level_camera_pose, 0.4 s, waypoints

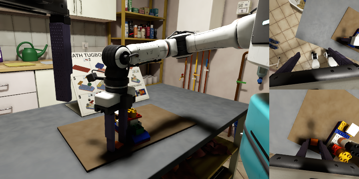R -46 296 469, 0 100 0, 55 0 84, 44. L -135 83 205, 0 100 0, 32 0 95, 128. Base. Camera 318, 1 26 97, 100 -3 0
R488574367500600500555500584044 L466521301500600500532500595128 B500500500

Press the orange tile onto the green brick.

R489574367500600500555500584004
